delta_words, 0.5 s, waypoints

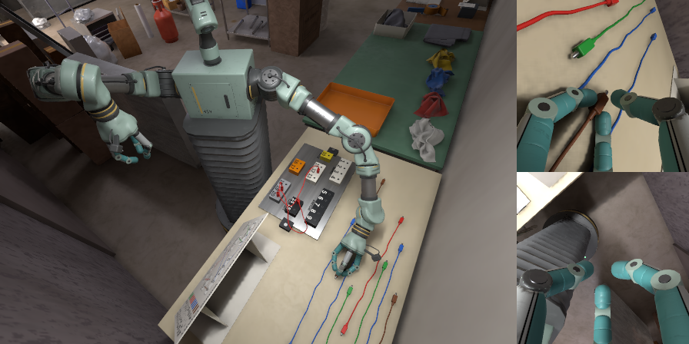R -400 479 445, 0 100 1, -99 0 16, 23, tips 0 -20 147, 17 10 146, -17 9 146. L 206 928 211, -51 51 -69, -30 -86 -41, 19, tips 0 18 146, 15 -7 146, -15 -8 147. Base. Camera 947, -8 80 59, 99 10 0

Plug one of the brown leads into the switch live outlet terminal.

R right 0 open 1t500500500i500500500m500500500 L left 1 down 5 near 1 tipaway 0 open 3t500500500i501495501m499498500 B500500500
